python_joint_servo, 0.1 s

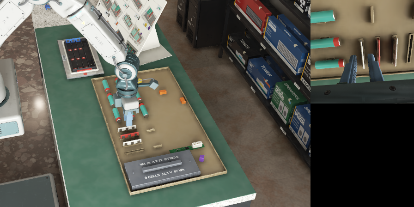R joints 26 36 1 107 -1 37 -23, 512 -205 54, 1 0 -100, -1 -100 0, 20. Torso joints 548. Base. Camera 219 -1300 1105, 25 71 -65, 95 -30 4
arm.servo_j([0.445, 0.623, 0.023, 1.869, -0.021, 0.642, -0.400])
arm.gripper.move(0.020)
torso.move(0.548)
base.move(0.000, 0.000, 0.000)

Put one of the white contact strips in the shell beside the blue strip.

arm.servo_j([0.444, 0.626, 0.021, 1.872, -0.020, 0.634, -0.396])
